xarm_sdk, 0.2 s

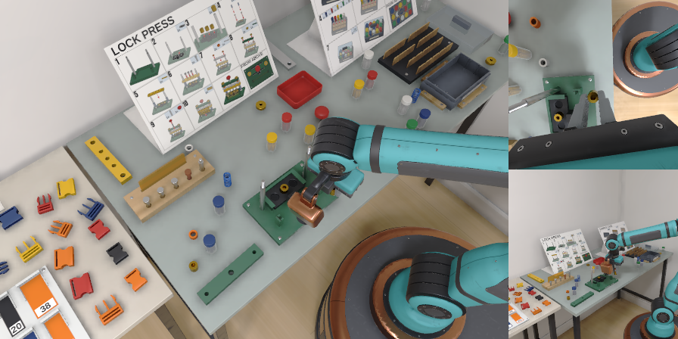R 384 5 92, -4 -21 -98, -98 20 0, 18. Camera 304 525 949, 26 -47 -84, -88 -48 0
arm.set_servo_cartesian([383.6, 4.8, 92.1, -179.8, -12.5, -101.4])
arm.set_gripper_position(142)

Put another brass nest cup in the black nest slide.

arm.set_servo_cartesian([449.7, 11.9, 85.2, -180.0, -12.3, -85.6])
arm.set_gripper_position(3)
